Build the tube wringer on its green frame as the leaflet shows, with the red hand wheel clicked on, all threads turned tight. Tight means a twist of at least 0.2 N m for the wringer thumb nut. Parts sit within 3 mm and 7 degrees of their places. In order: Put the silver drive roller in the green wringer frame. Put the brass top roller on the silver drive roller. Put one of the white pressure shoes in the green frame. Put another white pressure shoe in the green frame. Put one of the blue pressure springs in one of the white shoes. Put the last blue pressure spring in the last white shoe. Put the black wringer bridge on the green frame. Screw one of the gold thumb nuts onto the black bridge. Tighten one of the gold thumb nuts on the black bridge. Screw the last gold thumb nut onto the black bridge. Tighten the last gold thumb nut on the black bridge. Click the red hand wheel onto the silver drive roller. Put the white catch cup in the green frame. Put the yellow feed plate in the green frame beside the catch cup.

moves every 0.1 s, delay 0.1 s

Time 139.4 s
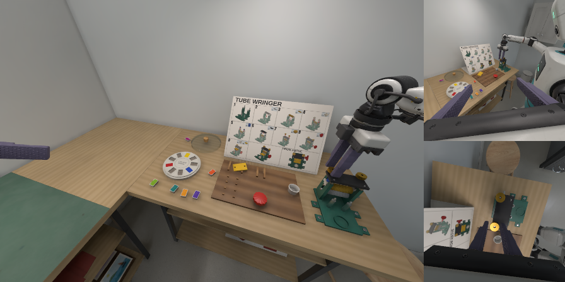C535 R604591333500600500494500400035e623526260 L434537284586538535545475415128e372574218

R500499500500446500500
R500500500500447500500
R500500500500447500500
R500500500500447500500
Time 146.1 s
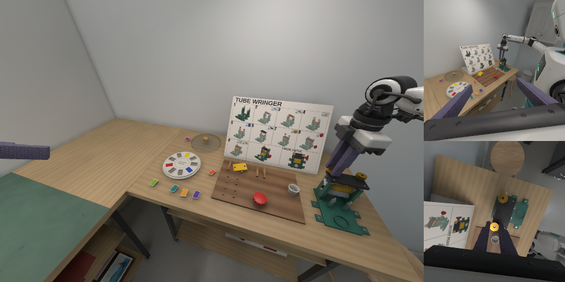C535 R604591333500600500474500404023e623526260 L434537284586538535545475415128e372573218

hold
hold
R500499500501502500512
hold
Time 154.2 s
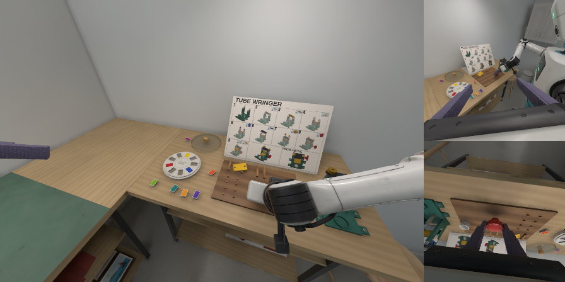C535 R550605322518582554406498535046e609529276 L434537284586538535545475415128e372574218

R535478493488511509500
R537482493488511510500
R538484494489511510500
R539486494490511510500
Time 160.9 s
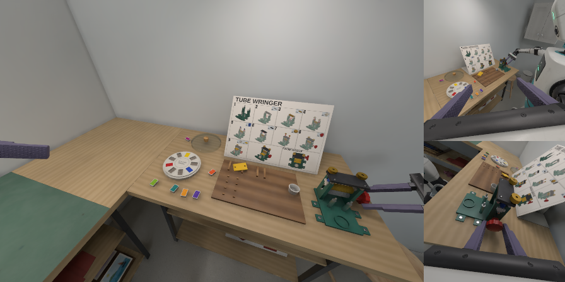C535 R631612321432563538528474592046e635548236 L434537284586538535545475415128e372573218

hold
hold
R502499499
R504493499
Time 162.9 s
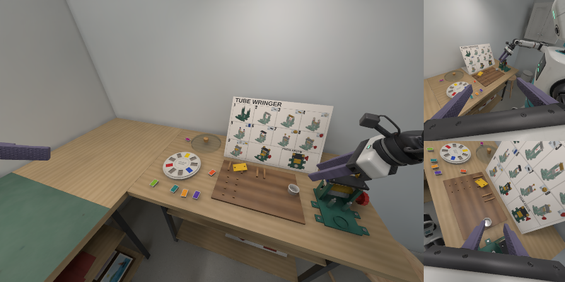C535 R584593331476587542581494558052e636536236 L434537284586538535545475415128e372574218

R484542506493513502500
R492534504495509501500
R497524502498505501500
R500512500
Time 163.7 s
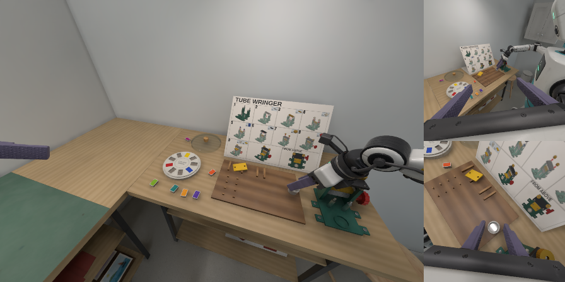C535 R579609333480590539589500546052e633538244 L434537284586538535545475415128e372573218

R499506501
R499512502
R499515503
R499513502
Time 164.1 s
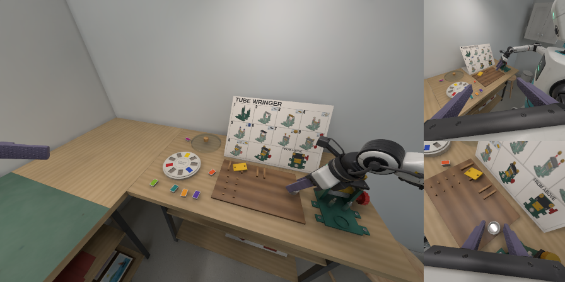C535 R578613334480590539589500546052e633539246 L434537284586538535545475415128e372573218

R499508501
hold
hold
R500499500500500500460
R500499500500500500460
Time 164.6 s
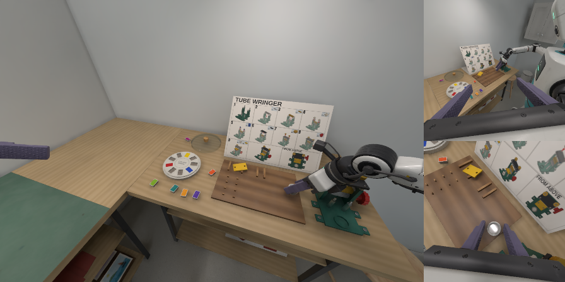C535 R578615334480590539589500546052e632540246 L434537284586538535545475415128e372573218

R500500500500500500460
R500500500500500500460
R500500500500500500490
R500500500500500500490
R500500500500500500490
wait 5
R500490500
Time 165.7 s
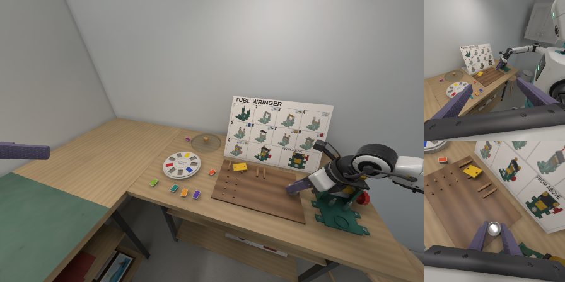C535 R578615334480590539589500546036e632540246 L434537284586538535545475415128e372573218

R501479499
R504466496
R509458490
R517456482
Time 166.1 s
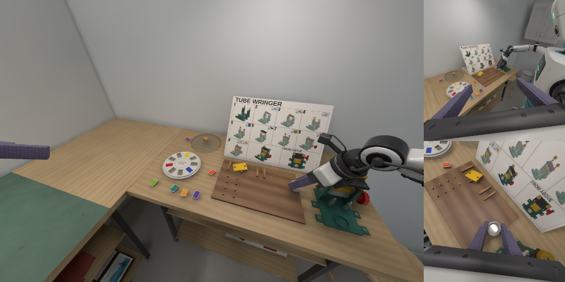C535 R579604333480590539589499546036e634537242 L434537284586538535545475415128e372573218

R525462474
R531475467
R535490463
R535508463499500500500
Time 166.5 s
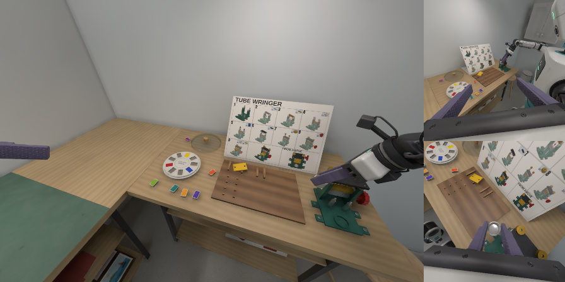C535 R591590320480590540589499546036e638537224 L434537284586538535545475415128e372573218

R532523467
R524536474
R517543482
R509538491
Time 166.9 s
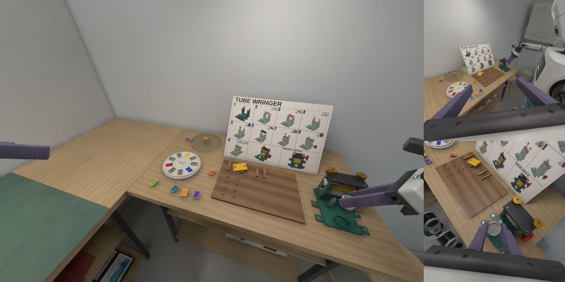C535 R603601308480590539589500546036e638540208 L434537284586538535545475415128e372573218

R504528496
R501515499
R500506500
R500503500
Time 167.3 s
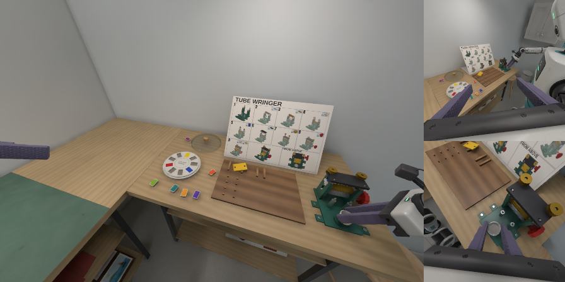C535 R605612306480590539589500546036e638540208 L434537284586538535545475415128e372573218

hold
hold
hold
R500501500
R500502500
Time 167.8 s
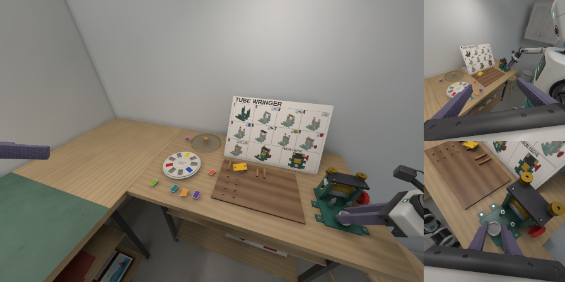C535 R605612306480590539589500546036e638540208 L434537284586538535545475415128e372573218

R500504500
R500505500
R500505500
R500504501
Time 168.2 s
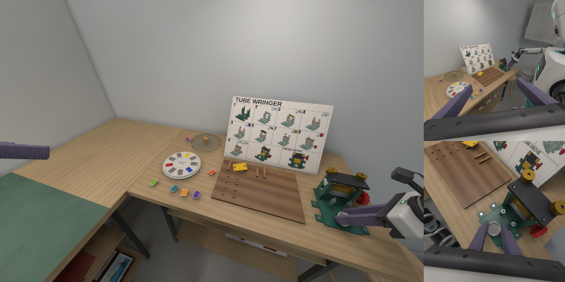C535 R605614306480590539589500546036e638540208 L434537284586538535545475415128e372573218

hold
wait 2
R500500500500500500511
hold
hold
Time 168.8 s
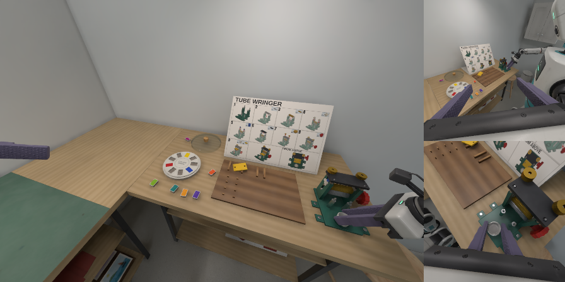C535 R605615306480590539589500546040e638540209 L434537284586538535545475415128e372573218

hold
hold
hold
R500495500
R500487500
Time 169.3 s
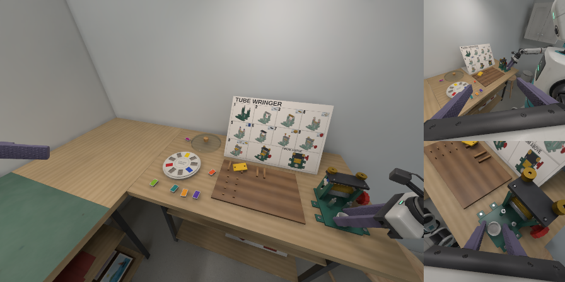C535 R605614306480590539589500546047e638540208 L434537284586538535545475415128e372573218

R494479504500501500500
R483475511500503499500
R471476519501505498520
R465480524501506498500
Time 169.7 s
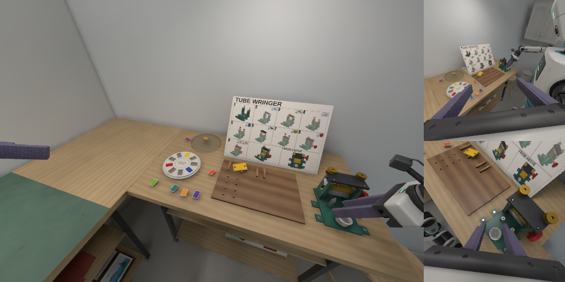C535 R598604311483590540591498542047e638540214 L434537284586538535545475415128e372573218

R461483527501507498500e498490547 Le500499500
R460486528501508498500
R460486528502508497500
R459489527501507498500
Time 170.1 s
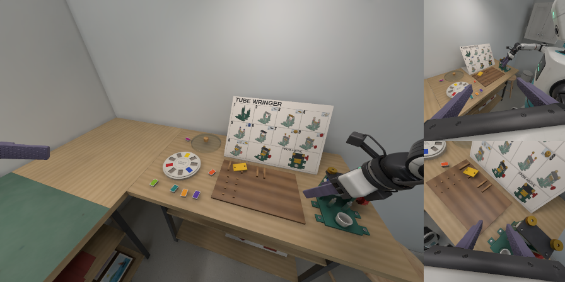C535 R581598323491590543595494532067e635535236 L434537284586538535545475415128e372573218

R459490529501507498500
R459493529501507498500
R459494529502507498500e468489552
R459495528502507497500e462488550
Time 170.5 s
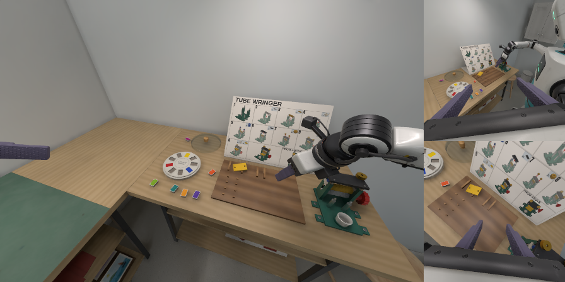C535 R563595335499589545597491521067e624531261 L434537284586538535546475415128e372574218

R459497529501507497500e459490546
R459501529501508498500
R460505529501508498500
R461511529501507498500
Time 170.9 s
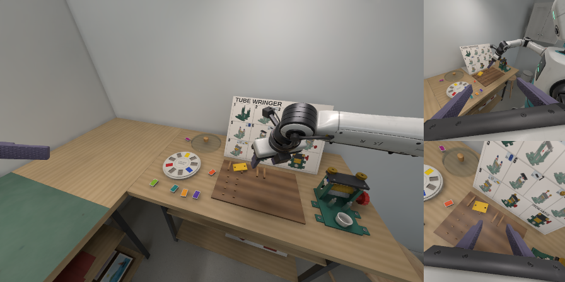C535 R545595348508589545599486510067e604528280 L434537284586538535546475415128e372573218

R466518528501506498500
R474526524501506498500
R484528518502505498500
R493525510
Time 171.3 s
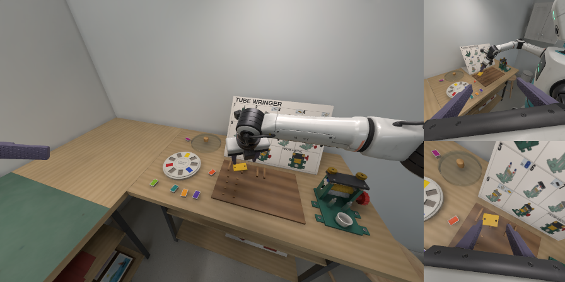C535 R533604358515588545599483500067e586534290 L434537284586538535546475415128e372573218

R499517504501501500500
hold
hold
hold
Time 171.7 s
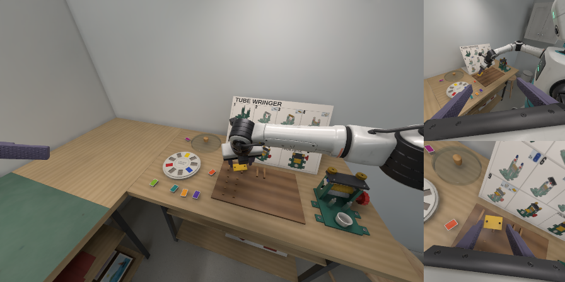C535 R532609359516588545598483499067e585536290 L434537284586538535545475415128e372573218

R501507502500499500500
R501514504
R500517504
R501515503
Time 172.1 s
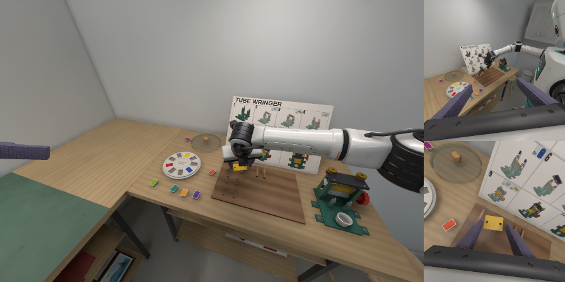C535 R533613361516588545598483500067e584539290 L434537284586538535545475415128e372573218

R501509501
hold
R500500500
R500500500500500500460
R500500500500500500460
R500500500500500500460
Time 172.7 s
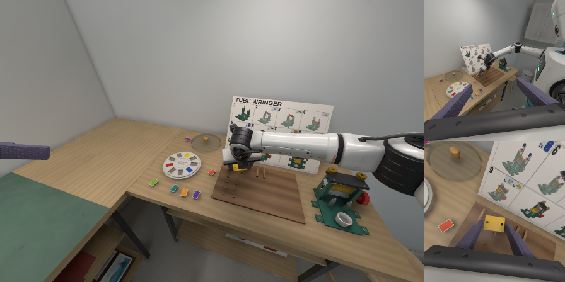C535 R533616361516588545598483500067e584540291 L434537284586538535545475415128e372573218

hold
R500500500500500500460
R500500500500500500490
R500500500500500500490
R500500500500500500490
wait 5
R500491500
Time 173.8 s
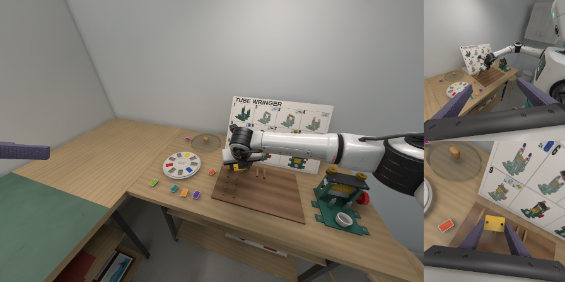C535 R533616361516588545598483500059e584540291 L434537284586538535545475415128e372573218

R502482498
R510473492501501501500
R519468484501503502500e526479489
R527469477500504503500
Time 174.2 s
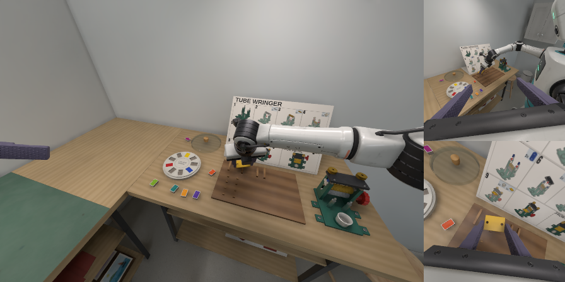C535 R537605357515587546599484498059e590534288 L434537284586538535545475415128e372573218

R532474472500505502500
R536479469500505502500
R538483468500505502500
R539485468500505502500
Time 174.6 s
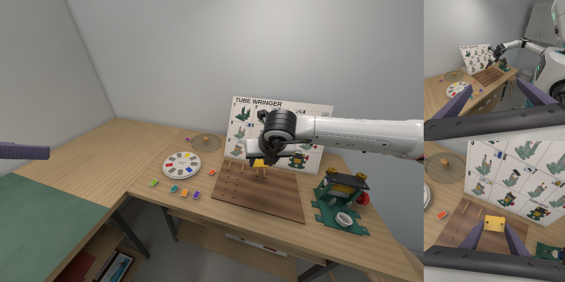C535 R552595345515587546599488491059e608529277 L434537284586537535545475415128e372574218

R540487468500505502500
R540490469500505502500
R541492469500505502500e534499458
R541494469500504502500e533502453
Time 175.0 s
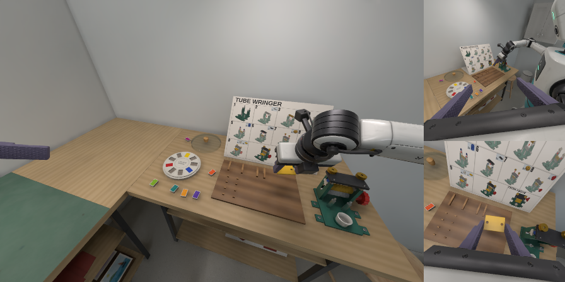C535 R569590331515587547598492484059e624528260 L434537284586537535545475415128e372574218

R542496469501504502500e529507450
R543499470501505502500e525511448
R544502471500505502500e521512445
R544507474500505502500e516514445
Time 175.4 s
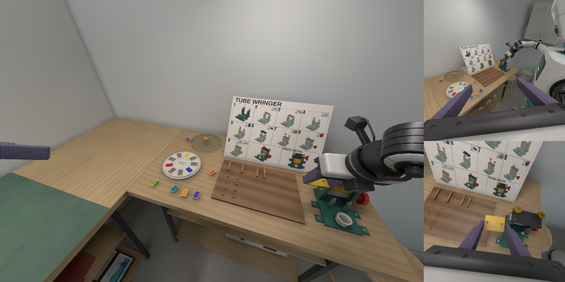C535 R588590318515587547597496477059e635533237 L434537284586538535545475415128e372574218

R543512478501505502500
R540520486501504502500
R535526494501504501500
R523524502501503500500
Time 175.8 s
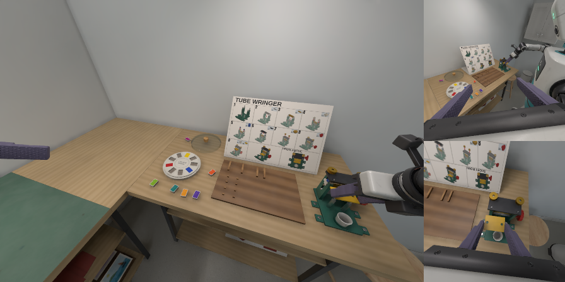C535 R606598311515587547596499471059e638539217 L434537284586538535545475415128e372574218

R511519507
R505511507500501500500
R502505504
R500501502
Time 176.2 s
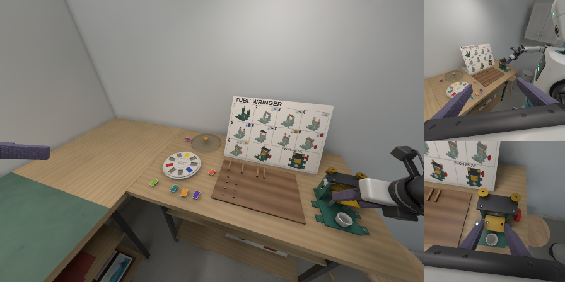C535 R609603314516587547595500470059e638539218 L434537284586538535545475415128e372573218

hold
R500500501
hold
hold
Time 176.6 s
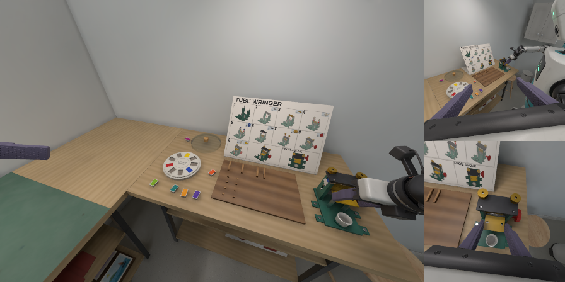C535 R609603314516587547595500470059e638539218 L434537284586538535545475415128e372573218

hold
R500502499500499501500
R500504499
R500505499
R500505500
